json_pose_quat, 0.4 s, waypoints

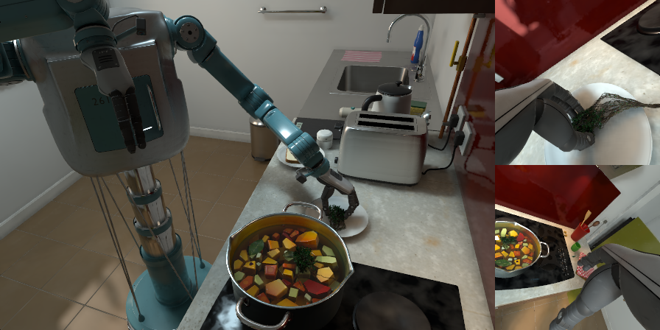R 500 1 437, 0 0 -100, 100 0 0, 96, tips 15 -12 123, 21 106 124, 4 106 125. L 488 494 20, 12 -7 -99, -59 -81 -2, 36, tips 15 -18 124, 21 -69 126, 4 -70 125. Camera 1069 -19 694, -77 32 -55, 42 91 -7
{"right": {"position": [0.500, 0.001, 0.437], "rotation": [0.000, -0.707, -0.707, 0.000], "gripper": 0.096, "thumb": [0.015, -0.012, 0.123], "index": [0.021, 0.106, 0.124], "middle": [0.004, 0.106, 0.125]}, "left": {"position": [0.488, 0.494, 0.020], "rotation": [0.013, 0.948, -0.310, 0.070], "gripper": 0.036, "thumb": [0.015, -0.018, 0.124], "index": [0.021, -0.069, 0.126], "middle": [0.004, -0.070, 0.125]}}

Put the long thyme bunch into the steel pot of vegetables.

{"left": {"position": [0.487, 0.494, 0.028], "gripper": 0.020, "thumb": [0.016, -0.024, 0.123], "index": [0.021, -0.066, 0.126], "middle": [0.004, -0.068, 0.125]}}
